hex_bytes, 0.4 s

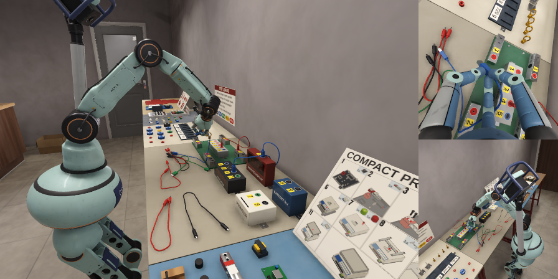R -59 360 1178, -26 71 65, 96 12 26, 5, tips 0 -15 147, 6 5 146, -8 5 147. Base. Camera 499, 0 33 94, 100 1 0

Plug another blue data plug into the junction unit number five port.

7A88CD7617B3820475FFF800800800800800800800800800800800800
